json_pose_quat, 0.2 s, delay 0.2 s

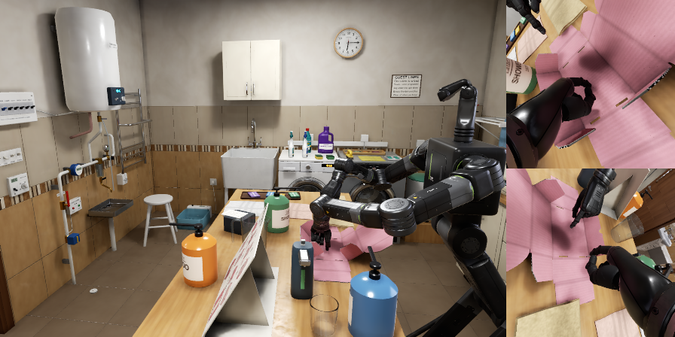R 453 -179 975, 3 -11 -99, 58 81 -7, 0, tips 33 78 94, 29 110 121, 5 40 64, -10 38 59, -22 37 55. L 497 86 887, 1 24 -97, 6 97 24, 0, tips 33 -78 95, 29 -110 121, 5 -40 64, -10 -38 58, -22 -38 54. Base. Camera 589 1383 1537, 15 -96 -23, -99 -15 -1
{"right": {"position": [0.453, -0.179, 0.975], "rotation": [0.033, 0.305, 0.951, -0.047], "gripper": 0.000, "thumb": [0.033, 0.078, 0.094], "index": [0.029, 0.110, 0.121], "middle": [0.005, 0.040, 0.064], "ring": [-0.010, 0.038, 0.059], "little": [-0.022, 0.037, 0.055]}, "left": {"position": [0.497, 0.086, 0.887], "rotation": [0.001, 0.028, 0.992, 0.123], "gripper": 0.000, "thumb": [0.033, -0.078, 0.095], "index": [0.029, -0.110, 0.121], "middle": [0.005, -0.040, 0.064], "ring": [-0.010, -0.038, 0.058], "little": [-0.022, -0.038, 0.054]}, "base": [0.000, 0.000, 0.000]}

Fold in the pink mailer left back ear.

{"right": {"position": [0.362, -0.225, 0.954], "rotation": [0.066, 0.257, 0.964, -0.022], "index": [0.028, 0.111, 0.121]}, "left": {"position": [0.495, 0.088, 0.880], "rotation": [0.002, 0.026, 0.990, 0.141], "index": [0.028, -0.108, 0.122]}}
